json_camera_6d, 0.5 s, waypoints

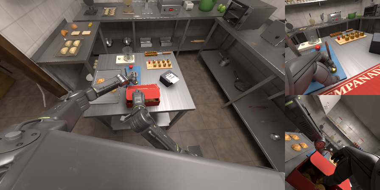R -38 25 556, -5 10 99, -10 -99 9, 51, tips 12 7 105, 18 71 105, 3 71 105, -10 71 102, -23 73 92. L -58 -109 826, 50 43 76, 8 84 -53, 22, tips 13 -22 105, 18 -56 106, 3 -56 105, -11 -57 102, -23 -58 92. Base. Head 9 58. Camera 711, 0 -53 -85
{"right": {"position": [-0.038, 0.025, 0.556], "rotation": [-0.994, 0.094, -0.058, -0.099, -0.991, 0.093], "gripper": 0.051, "thumb": [0.012, 0.007, 0.105], "index": [0.018, 0.071, 0.105], "middle": [0.003, 0.071, 0.105], "ring": [-0.010, 0.071, 0.102], "little": [-0.023, 0.073, 0.092]}, "left": {"position": [-0.058, -0.109, 0.826], "rotation": [0.865, -0.323, -0.385, 0.079, 0.844, -0.531], "gripper": 0.022, "thumb": [0.013, -0.022, 0.105], "index": [0.018, -0.056, 0.106], "middle": [0.003, -0.056, 0.105], "ring": [-0.011, -0.057, 0.102], "little": [-0.023, -0.058, 0.092]}, "base": [0.000, 0.000, 0.000], "head": [0.162, 1.007]}

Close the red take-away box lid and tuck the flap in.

{"right": {"position": [-0.038, -0.013, 0.614], "rotation": [-0.989, 0.127, -0.081, -0.125, -0.992, -0.024], "gripper": 0.052, "thumb": [0.012, 0.007, 0.105], "index": [0.018, 0.071, 0.106], "middle": [0.003, 0.072, 0.105], "ring": [-0.010, 0.072, 0.102], "little": [-0.023, 0.073, 0.091]}, "left": {"position": [-0.058, -0.109, 0.826], "rotation": [0.865, -0.322, -0.385, 0.078, 0.844, -0.531], "gripper": 0.022, "thumb": [0.013, -0.022, 0.105], "index": [0.018, -0.056, 0.106], "middle": [0.003, -0.056, 0.105], "ring": [-0.011, -0.056, 0.102], "little": [-0.023, -0.058, 0.092]}, "base": [0.000, 0.000, 0.000], "head": [0.163, 1.007]}
